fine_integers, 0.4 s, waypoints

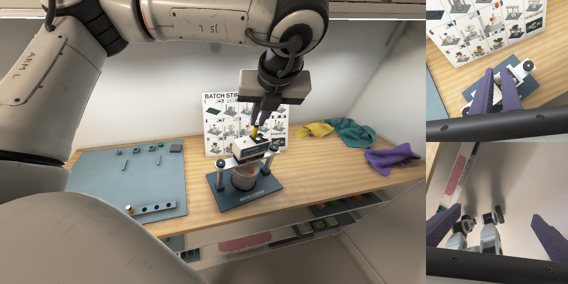R 360 -280 1129, 0 0 -100, -43 -90 0, 128. L 517 133 1138, 47 19 -86, 40 -92 2, 13. Base. Head 33 40. Camera 141 46 1359, 64 42 -64, 54 -84 0
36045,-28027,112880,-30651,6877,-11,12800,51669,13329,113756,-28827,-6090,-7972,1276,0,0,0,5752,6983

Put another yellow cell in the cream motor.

36038,-28030,112883,-30651,6876,-12,12800,51653,13314,113175,-28827,-6089,-7969,0,-1,-3,-4,5749,6982
